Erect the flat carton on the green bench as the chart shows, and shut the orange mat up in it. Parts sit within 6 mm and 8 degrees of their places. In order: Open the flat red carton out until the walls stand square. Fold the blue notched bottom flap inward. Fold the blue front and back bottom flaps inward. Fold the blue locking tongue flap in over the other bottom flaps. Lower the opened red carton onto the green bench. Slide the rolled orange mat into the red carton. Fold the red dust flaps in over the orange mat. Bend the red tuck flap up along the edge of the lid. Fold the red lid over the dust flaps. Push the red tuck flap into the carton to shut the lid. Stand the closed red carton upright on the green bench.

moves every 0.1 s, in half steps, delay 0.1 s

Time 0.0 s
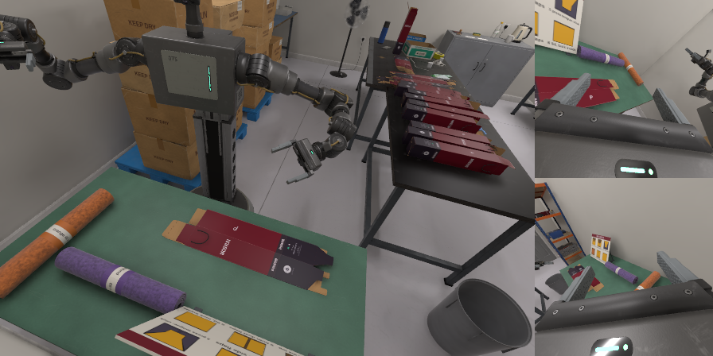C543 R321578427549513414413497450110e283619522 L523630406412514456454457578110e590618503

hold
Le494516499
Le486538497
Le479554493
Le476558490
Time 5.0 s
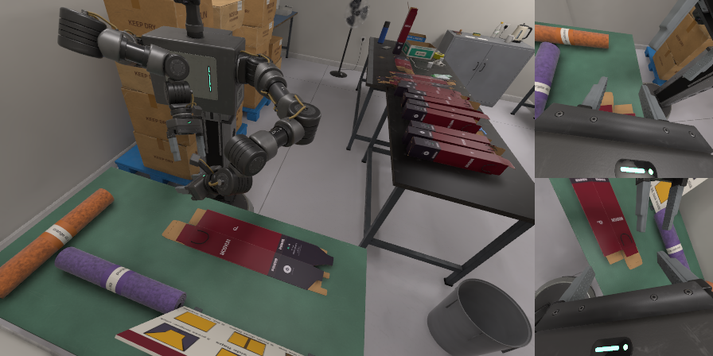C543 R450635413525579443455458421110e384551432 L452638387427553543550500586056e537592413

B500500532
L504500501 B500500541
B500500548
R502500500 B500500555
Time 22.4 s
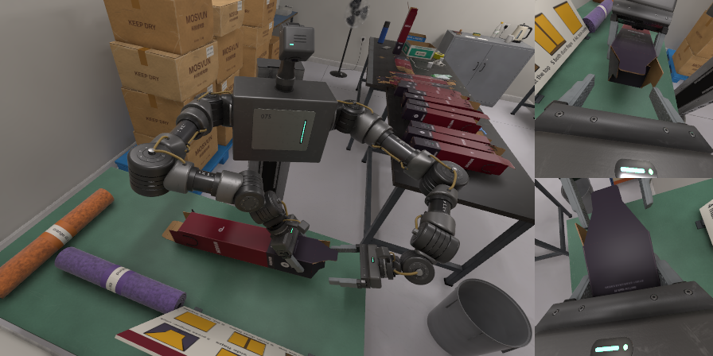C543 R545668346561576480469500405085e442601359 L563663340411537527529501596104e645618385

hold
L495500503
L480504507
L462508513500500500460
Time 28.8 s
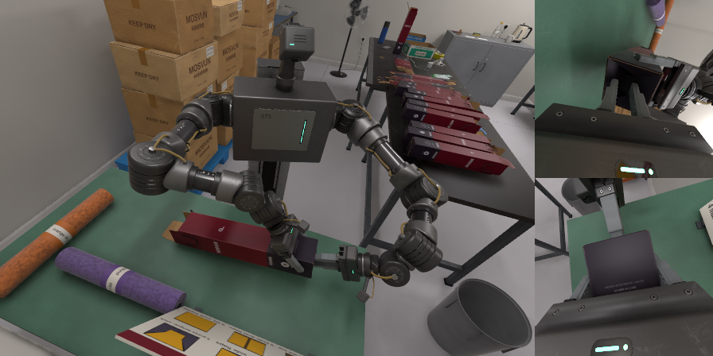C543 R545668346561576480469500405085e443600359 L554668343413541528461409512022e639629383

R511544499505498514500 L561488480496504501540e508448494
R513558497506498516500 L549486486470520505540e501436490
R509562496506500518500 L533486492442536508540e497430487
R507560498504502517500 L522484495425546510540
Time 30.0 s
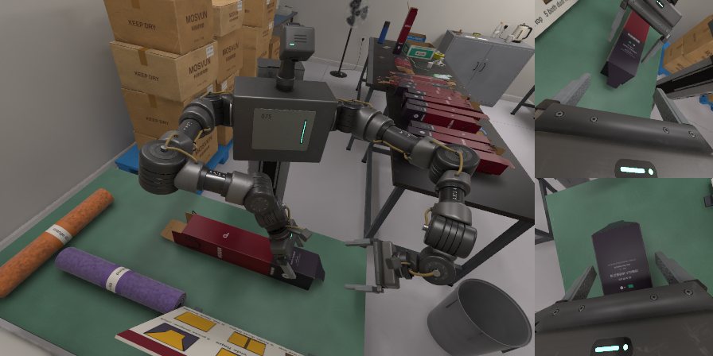C543 R534669345548586481464500407100e441594360 L574659337426563525525491596110e642596384

R390472422500534494500e398488530 L471502501480502497500
R383488417498538491500e403500533 L453508507497488495500
R378490419498538493500 L449506506499486496500
R371492430497538495500 L450506508501486496500
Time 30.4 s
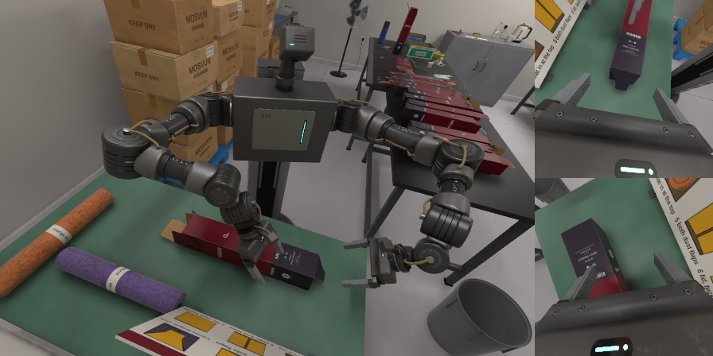C543 R514665331546584471446501416100e421593366 L568660337427566519524499597110e645598385

R370494436497536495500 L450506508501484496500
R365498445497536495500 L450506508501484496500
R365498453497536497500 L452506509499486496500
R363498461497536497500e426502555 L452506509499486496500
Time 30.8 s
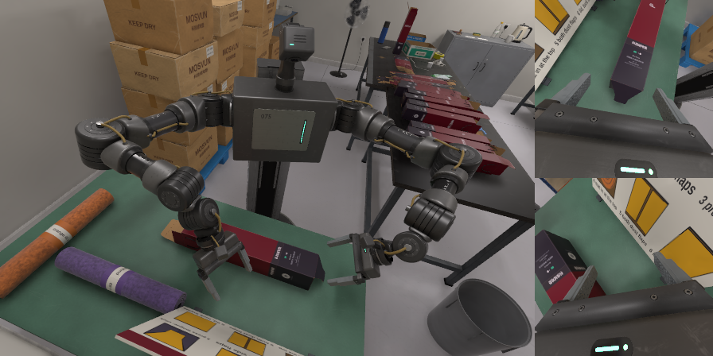C543 R484664318539581457424502435100e404596376 L557661339428569510513498599110e644601385

R359498468496534499500 L452506509499486496500
R356498476498534500500 L452506509499486496500
R357500484498534500500 L451506506499486496500
R355500492498534500500 L451506506499486496500
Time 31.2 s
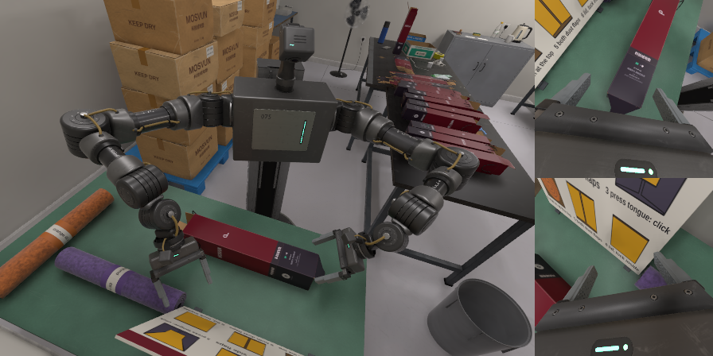C543 R456664312529580448411502454100e390597388 L547663340430571503503499600110e642603383

R354500500498534501500 L453506507499486496500
R353500508498534501500e447510569 L452506509499486496500
R356498515498534501500e451508572 L452506509499486496500
R358500522498532501500e454508575 L452506509501486496500
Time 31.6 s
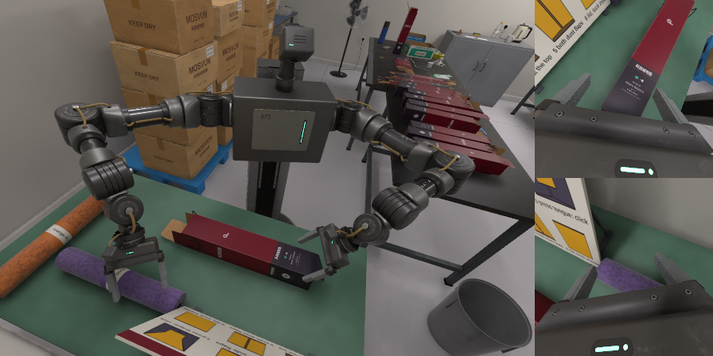C543 R430664313517579442404501473100e379600403 L539664342432573497494499600110e637604379

R366500524497530503500 L457508508500486498500
R411500517500520502500 L472506505499492498500
hold
L500498498500500500500
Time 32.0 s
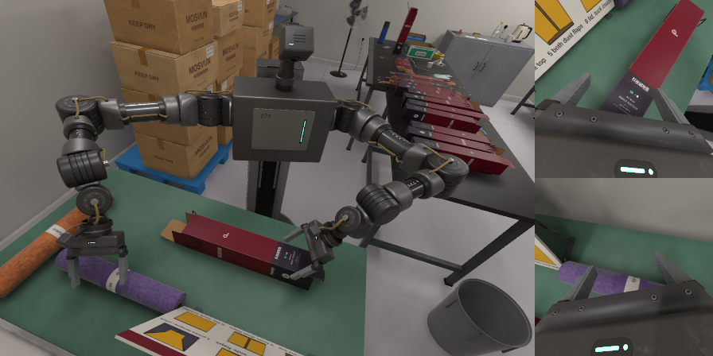C543 R408664317507579439401501490100e373601412 L531665343434575492487500599110e633604377

R505498497500500502500
hold
hold
hold
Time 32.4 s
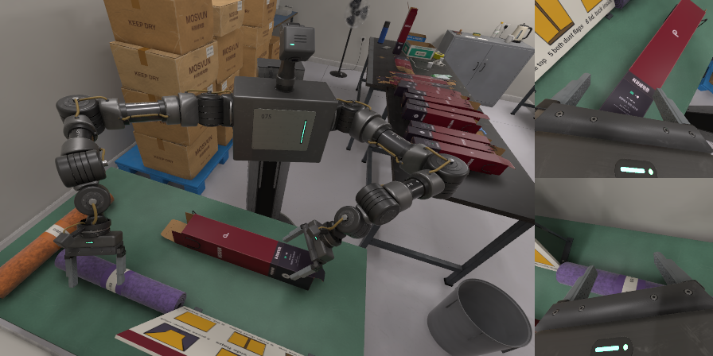C543 R408664317506579439400500490100e373601412 L531665343434574492487499599110e633604377

B500500499
R502500500 B498500491
B494500478
R497500503 B490500461
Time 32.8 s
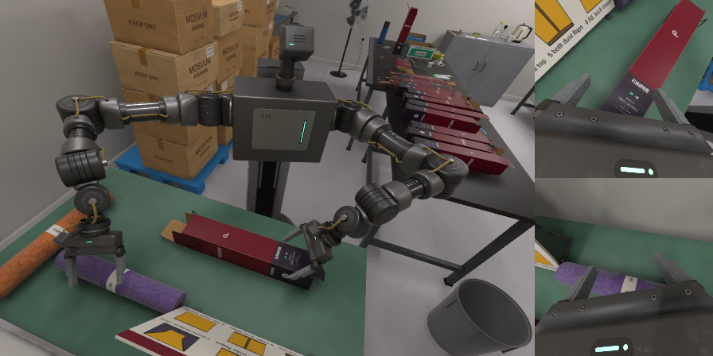C543 R407664319505579439400500491100e372601417 L530665343433574493489499599110e630604375

R494500507 L495498505 B486501447
R494498507 L495498505 B483501435
R497498505 L495498503 B482501430
B481501427
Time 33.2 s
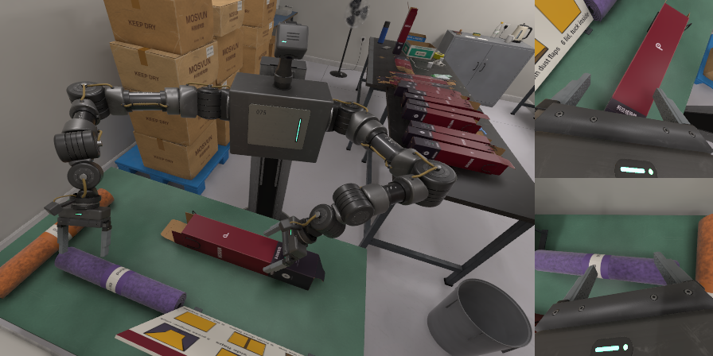C543 R382664346495579439400500508100e364601451 L508665350433574504505499600110e611604364

B482501429
B483501435
B485501443
B488501455
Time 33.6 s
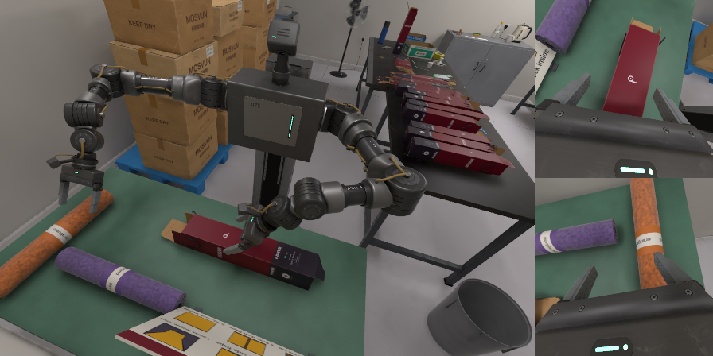C543 R358664389482579441404500529100e363601490 L481665365436574518527499596110e588604357

R503500497 L502500499 B493500471
L505502495 B497500487
R504500491
hold
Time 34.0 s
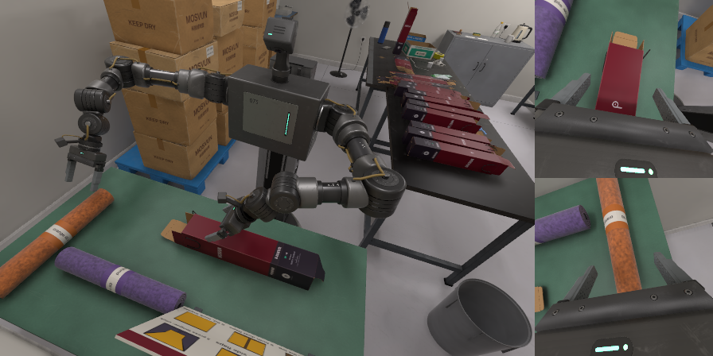C543 R354664399479579442406500534100e364601500 L476665369437574522532499595110e582604355

hold
hold
hold
hold
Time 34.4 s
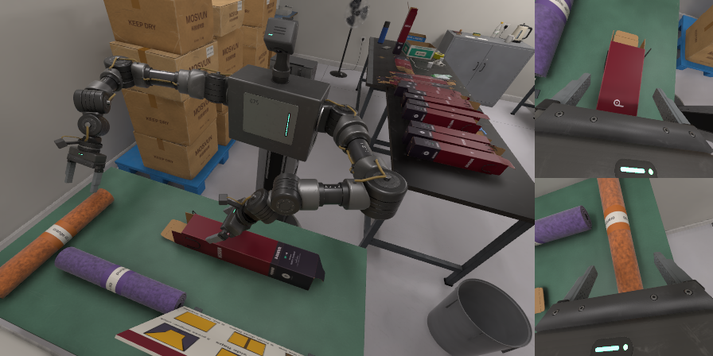C543 R354664399479579442406500534100e364601500 L476665369437574522532499595110e582604355

hold
R500500500
hold
hold
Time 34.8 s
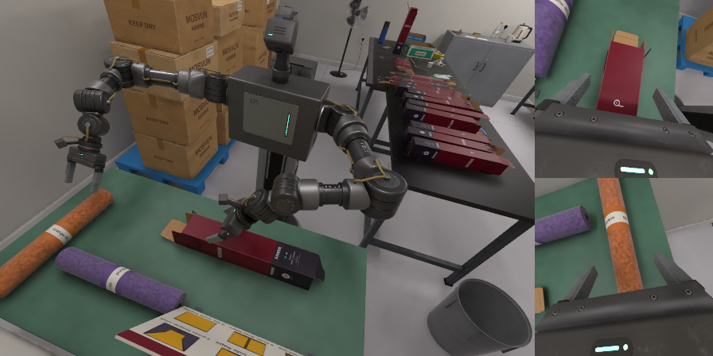C543 R354664399479579442406500534100e364601500 L476665369437574522532499595110e582604355

R500530484502498499500 L500516500495500486500
R498562467507498498500 L498534500490498475500
R496580460507498498500 L496546501489498470500
R492578465505498497500 L496552501492498475500
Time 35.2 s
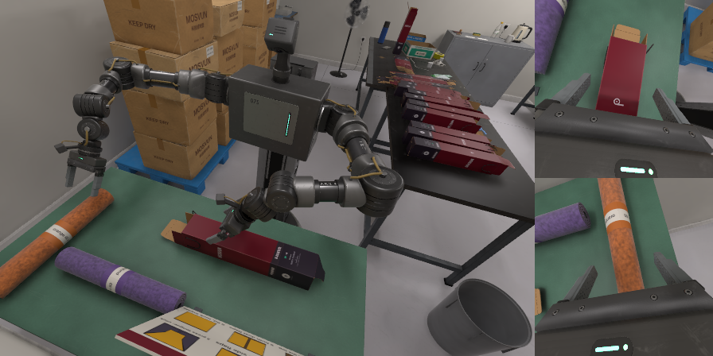C543 R354674394480581445406500533100e364603492 L475670369447583517531500595110e574601356

R496568476502498499500 L498556501496500484500
R498560483 L497560503
R499558487 L498564501
R497556487 L495562503
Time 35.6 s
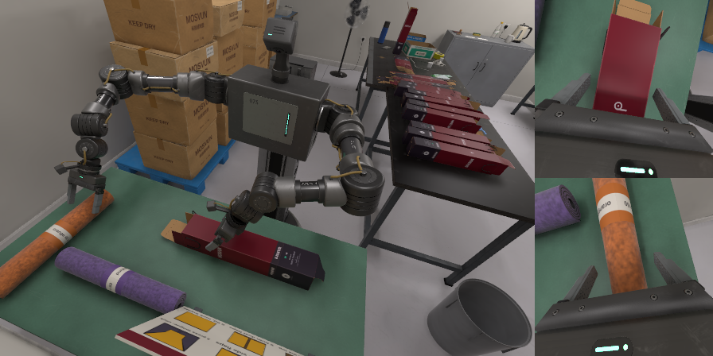C543 R353685390482582446405500532100e364609486 L475681369453587516531500595110e568606356

R496536493 L496540501
R499514498
hold
R502502500500500500460 L500498500498498500460
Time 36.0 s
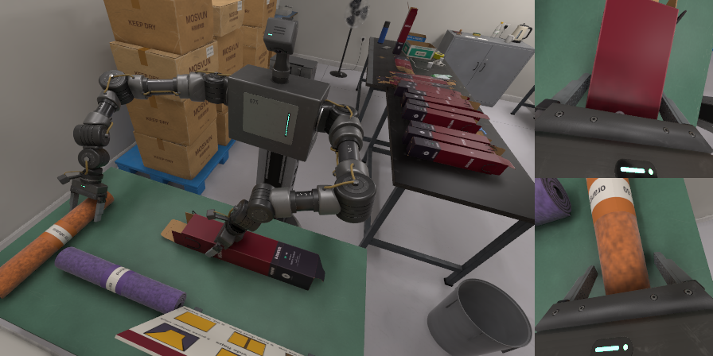C543 R352691388481582446405500533100e365611484 L474687369452586516531500595110e567610356

R500502500500500500460 L500500498498500500460
R500500500500500500460 L500500500500500500460
R500500500500500502460 L500500500500500500460
R500500500498500501460 L500500500500500500460
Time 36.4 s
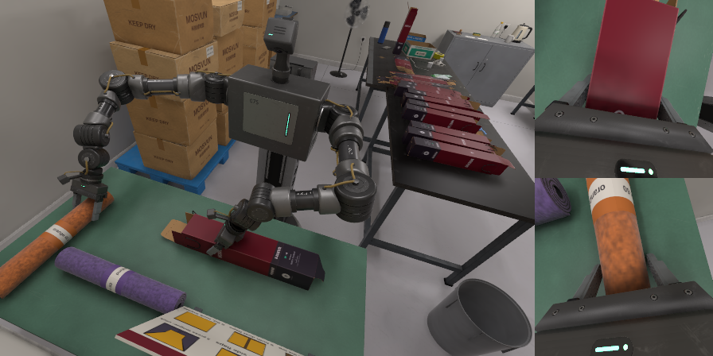C543 R352691389482582446405500533068e365610484 L474687369452587515531500595085e567610356

R500500500498500500490 L500500500500500500490
R500500500498500500490 L500500500500500500490
R500500500498500500490 L500500500500500500490
hold
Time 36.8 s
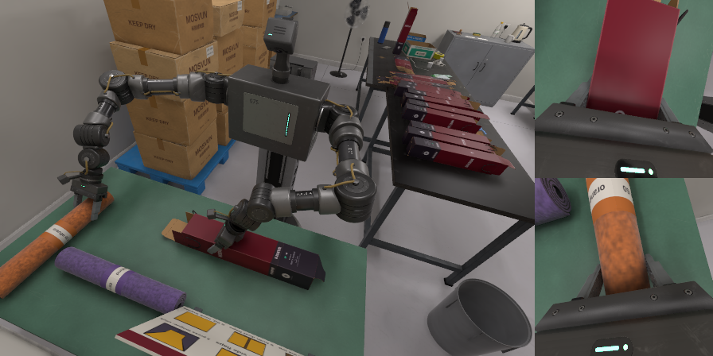C543 R352691389482582446405500533068e365611484 L474687369452587515531500595084e567610356

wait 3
R500474500e499484504
R500448500e497472505
R499418496498500501500
R500404498
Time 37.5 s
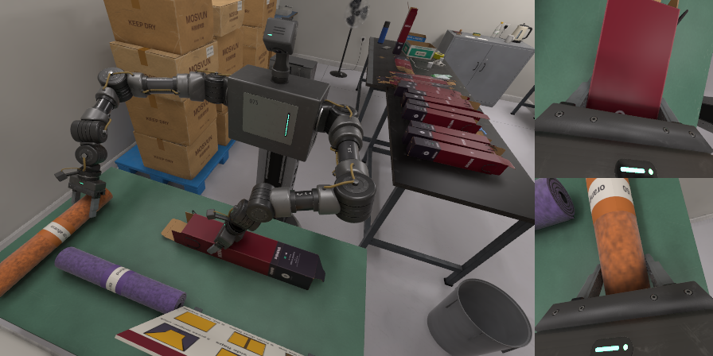C543 R352682389482583447405500533068e364606484 L474687369452587515531500595084e567610356

R502398499
R502404499
R500436498
R500470498
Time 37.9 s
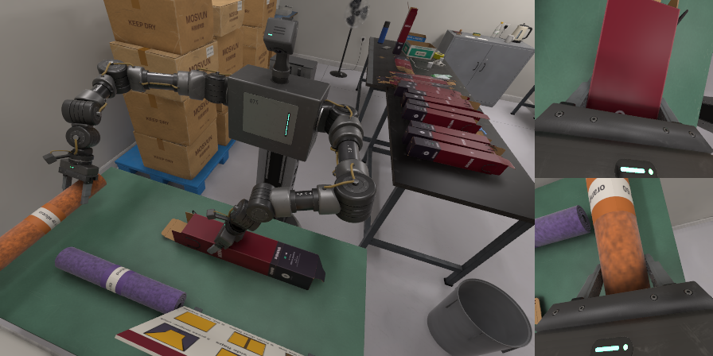C543 R352667389482583447405500533068e365600486 L474687369452587515531500595084e567610356

hold
hold
hold
hold
R502496500495500503500
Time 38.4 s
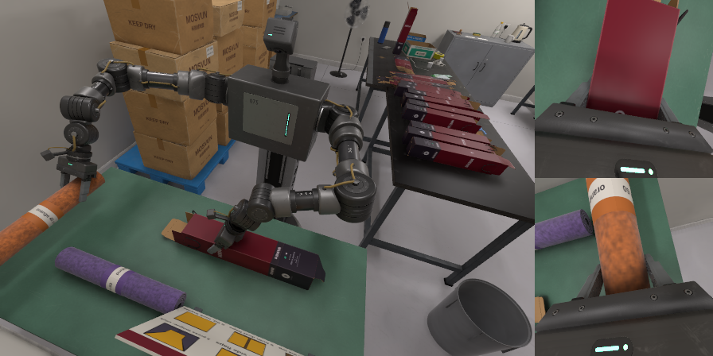C543 R352667389482583447405500533068e365600486 L474687369452587515531500595084e567610356

R502496499
hold
R500494500
hold
R500494500496500501500
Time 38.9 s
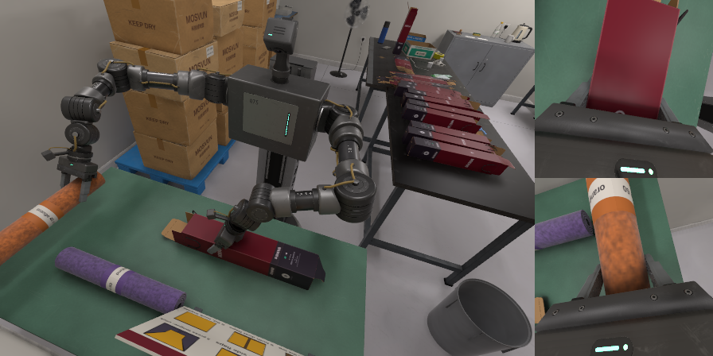C543 R352667389481582446405500533068e364600487 L474687369452587515531500595084e567610356

hold
R510490501498490501500 L513492497501500502500
R528476503501470502500 L535476490502500507500
R542464505503456505500 L554462483503500513500
